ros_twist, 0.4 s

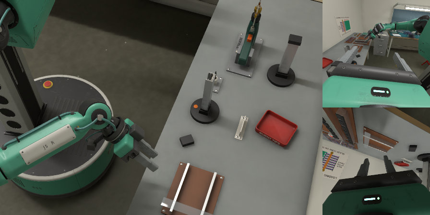R 562 -430 139, 73 -15 -67, -18 90 -40, 45. L 518 79 287, -15 -99 -7, -98 15 -10, 110. Camera 662 -932 1157, -9 55 -83, 99 17 1

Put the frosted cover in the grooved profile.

right_twist: {linear: {x: -0.027, y: -0.109, z: -0.103}, angular: {x: 0.80, y: 0.11, z: -0.75}}
right_gripper: {position: 0.045}
left_twist: {linear: {x: 0.000, y: 0.000, z: 0.000}, angular: {x: 0.00, y: 0.00, z: 0.00}}
left_gripper: {position: 0.110}
